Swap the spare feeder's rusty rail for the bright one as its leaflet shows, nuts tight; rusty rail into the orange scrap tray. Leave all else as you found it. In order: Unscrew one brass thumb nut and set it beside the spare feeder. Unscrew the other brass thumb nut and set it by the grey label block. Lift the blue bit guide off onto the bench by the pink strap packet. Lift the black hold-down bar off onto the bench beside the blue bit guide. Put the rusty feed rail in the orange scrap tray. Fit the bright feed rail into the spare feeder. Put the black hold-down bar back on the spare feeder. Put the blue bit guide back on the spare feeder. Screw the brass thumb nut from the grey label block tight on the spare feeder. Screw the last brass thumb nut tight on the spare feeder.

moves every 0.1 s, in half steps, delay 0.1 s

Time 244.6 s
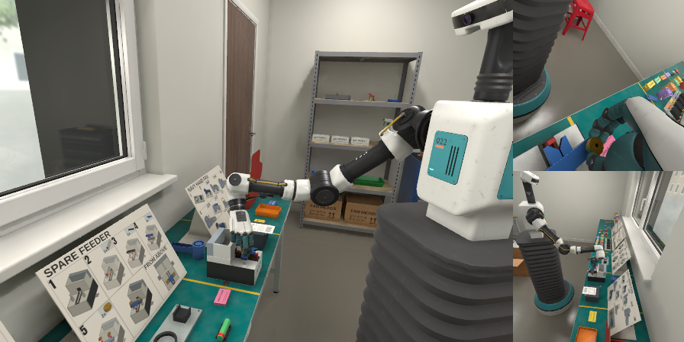C516 R498635471500600500528500404017t513531624i524563625m506564625r490543556l478542551e564577477

R505494499
hold
hold
hold
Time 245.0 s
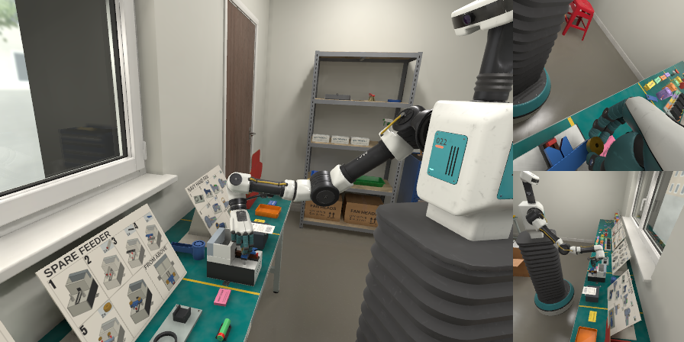C516 R498635471500600500528500404017t513532624i524563625m506564625r490543556l478542551e564577477

R503490499
R503484499500502500500t503516495i498494498m500492497
R506480506500508500500
R514480516500520500500
R524486541500546500500
